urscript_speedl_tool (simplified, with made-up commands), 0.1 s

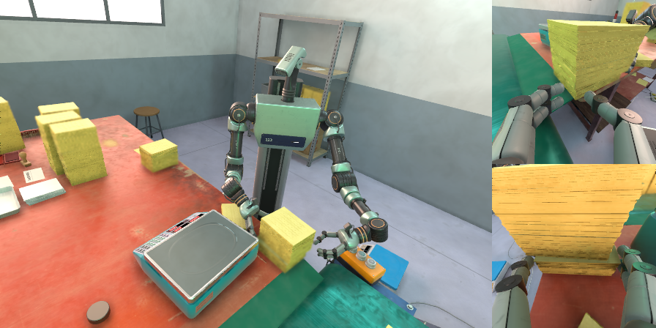R 149 771 798, 66 46 -60, -68 1 -74, 126, tips 0 -71 147, 12 72 147, -12 73 147. L 347 755 717, -94 32 -13, -14 0 99, 30, tips 0 24 146, 12 -23 147, -12 -23 147. Camera 1591, 4 50 87, 100 -9 0

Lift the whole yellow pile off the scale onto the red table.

right: speedl(in_tool([0.005, -0.002, -0.064, 0.00, 0.00, 0.00]), a=5)
right: rq_move(0)
right: set_thumb([0.000, 0.000, 0.000])
right: set_index([0.000, 0.000, 0.000])
right: set_middle([0.000, 0.000, 0.000])
left: speedl(in_tool([0.061, 0.004, -0.081, 0.00, 0.00, 0.00]), a=5)
left: rq_move(193)
left: set_thumb([0.000, 0.000, 0.000])
left: set_index([0.000, 0.000, 0.000])
left: set_middle([0.000, 0.000, 0.000])
